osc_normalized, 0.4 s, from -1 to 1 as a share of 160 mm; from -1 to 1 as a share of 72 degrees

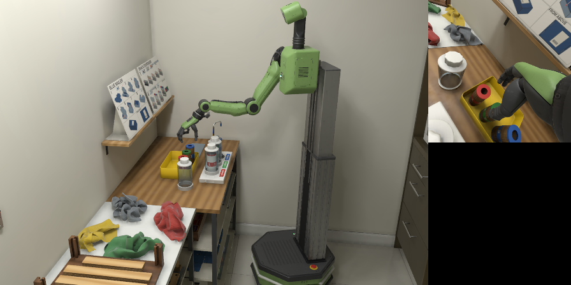R 647 -110 227, 0 0 -100, 99 12 0, 69, tips 15 4 124, 24 89 125, 7 89 125, -10 40 66. Base. Camera 837 2260 1141, -13 -92 -37, -99 15 -1

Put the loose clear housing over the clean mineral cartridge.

[0.216, 0.241, -0.102, -0.006, 0.001, 0.058, -0.44, 0.000, 0.000, 0.000, 0.000, 0.000, 0.000, 0.000, 0.000, 0.000, 0.000, 0.000, 0.000, 0.000, 0.000, 0.000]
